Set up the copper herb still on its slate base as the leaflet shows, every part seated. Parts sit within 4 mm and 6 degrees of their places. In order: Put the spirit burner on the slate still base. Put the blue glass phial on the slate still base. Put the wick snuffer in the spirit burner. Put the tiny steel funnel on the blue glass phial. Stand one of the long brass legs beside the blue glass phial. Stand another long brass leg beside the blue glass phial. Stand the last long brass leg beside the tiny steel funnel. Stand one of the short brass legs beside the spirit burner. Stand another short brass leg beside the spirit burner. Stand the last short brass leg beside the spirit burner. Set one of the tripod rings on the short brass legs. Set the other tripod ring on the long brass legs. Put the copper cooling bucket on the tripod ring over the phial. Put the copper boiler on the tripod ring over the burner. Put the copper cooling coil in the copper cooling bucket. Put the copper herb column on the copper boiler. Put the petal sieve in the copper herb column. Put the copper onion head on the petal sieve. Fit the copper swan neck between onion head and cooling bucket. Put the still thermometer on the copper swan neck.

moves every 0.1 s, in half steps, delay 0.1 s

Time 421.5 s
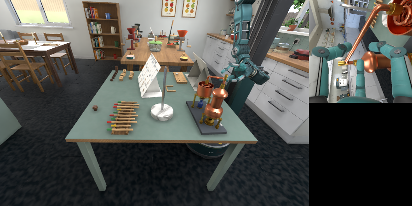C534 R604570429404524484528590468041t500471652i525514653m475514653e655548493

R496484561505520491500t500496500i503502500m497502500
R491480585506526485500
R485484602509528482500
R479494608510528478500
R472504609511526476500
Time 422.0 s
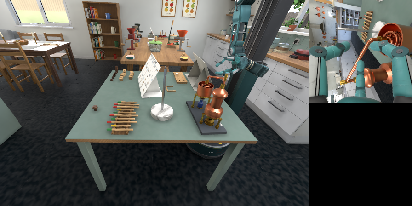C534 R601567453409540507536588467048t500468652i528516653m472516653e653552507

R466512607511524474500
R461520605512520470500
R459524605515518469500
R457528602515516469500
R458532600513514468500
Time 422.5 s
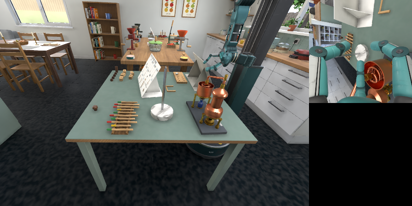C534 R592573478423559525552580470048t500468652i528516653m472516653e650555524

R456536600513512468500
R456538598513514466500
R456540598511514466500
R458540598510516465500
R460540599509516467500
